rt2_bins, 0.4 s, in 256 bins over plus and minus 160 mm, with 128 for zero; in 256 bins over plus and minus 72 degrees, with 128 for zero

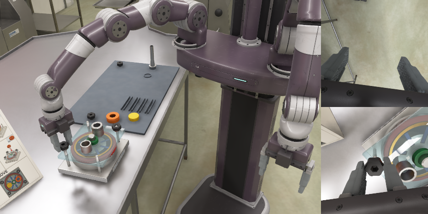R 591 -345 932, 0 0 -100, -99 12 0, 34. L 377 311 993, 0 0 -100, 0 100 0, 94. Base. Camera 1026 430 1630, -64 -52 -56, -61 79 -3

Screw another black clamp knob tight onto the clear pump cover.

0 128 128 121 128 128 128 189 128 128 128 128 128 128 0 128 128 128
